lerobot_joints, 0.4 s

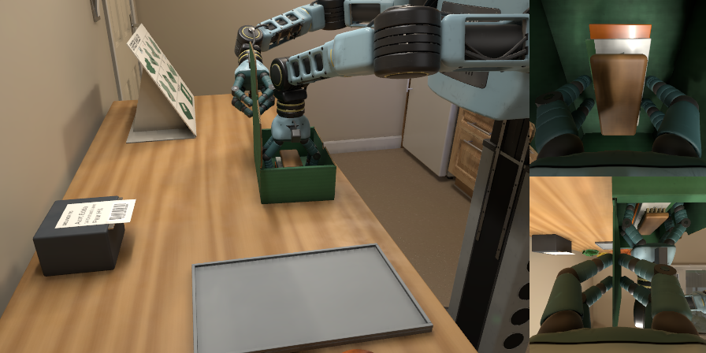R joints 89 57 -100 90 -31 53 10, 523 -120 1025, 6 86 -50, -100 7 0, 2, tips 19 -11 127, 19 7 126, -19 9 127, -19 -11 127. L joints 94 3 -110 78 -81 71 68, 456 -46 897, 0 0 -100, 100 -9 0, 71, tips 19 44 131, 19 -43 131, -19 -43 131, -19 44 131. Torso joints 712. Base. Camera 649 832 1322, -13 -89 -44, -99 16 -2
{"right_j1.pos": 89.2, "right_j2.pos": 56.6, "right_j3.pos": -99.9, "right_j4.pos": 89.8, "right_j5.pos": -30.6, "right_j6.pos": 52.6, "right_j7.pos": 10.5, "right_grip.pos": 2, "right_thumb_x.pos": 18.5, "right_thumb_y.pos": -11.2, "right_thumb_z.pos": 126.5, "right_index_x.pos": 18.6, "right_index_y.pos": 6.7, "right_index_z.pos": 125.8, "right_middle_x.pos": -18.6, "right_middle_y.pos": 8.9, "right_middle_z.pos": 126.6, "right_ring_x.pos": -18.6, "right_ring_y.pos": -11.0, "right_ring_z.pos": 127.3, "left_j1.pos": 94.3, "left_j2.pos": 2.9, "left_j3.pos": -110.4, "left_j4.pos": 78.0, "left_j5.pos": -81.0, "left_j6.pos": 71.1, "left_j7.pos": 67.8, "left_grip.pos": 63, "left_thumb_x.pos": 18.6, "left_thumb_y.pos": 43.6, "left_thumb_z.pos": 130.6, "left_index_x.pos": 18.6, "left_index_y.pos": -43.2, "left_index_z.pos": 131.0, "left_middle_x.pos": -18.6, "left_middle_y.pos": -43.0, "left_middle_z.pos": 131.2, "left_ring_x.pos": -18.6, "left_ring_y.pos": 43.7, "left_ring_z.pos": 130.9, "t1.pos": 711.9, "forward.pos": 0.0, "left.pos": 0.0, "turn_left.pos": 0.0}

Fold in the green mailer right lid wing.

{"right_j1.pos": 89.1, "right_j2.pos": 55.3, "right_j3.pos": -99.7, "right_j4.pos": 88.5, "right_j5.pos": -30.5, "right_j6.pos": 52.6, "right_j7.pos": 10.6, "right_grip.pos": 0, "right_thumb_x.pos": 18.5, "right_thumb_y.pos": -1.1, "right_thumb_z.pos": 121.5, "right_index_x.pos": 18.6, "right_index_y.pos": -12.4, "right_index_z.pos": 113.7, "right_middle_x.pos": -18.6, "right_middle_y.pos": -13.2, "right_middle_z.pos": 113.6, "right_ring_x.pos": -18.6, "right_ring_y.pos": 12.0, "right_ring_z.pos": 113.2, "left_j1.pos": 93.5, "left_j2.pos": 2.6, "left_j3.pos": -111.2, "left_j4.pos": 77.6, "left_j5.pos": -81.7, "left_j6.pos": 70.3, "left_j7.pos": 68.0, "left_grip.pos": 61, "left_thumb_x.pos": 18.7, "left_thumb_y.pos": 42.7, "left_thumb_z.pos": 131.7, "left_index_x.pos": 18.6, "left_index_y.pos": -42.7, "left_index_z.pos": 131.8, "left_middle_x.pos": -18.6, "left_middle_y.pos": -43.1, "left_middle_z.pos": 131.9, "left_ring_x.pos": -18.6, "left_ring_y.pos": 43.7, "left_ring_z.pos": 131.8, "t1.pos": 711.2, "forward.pos": -0.2, "left.pos": -0.2, "turn_left.pos": 0.0}
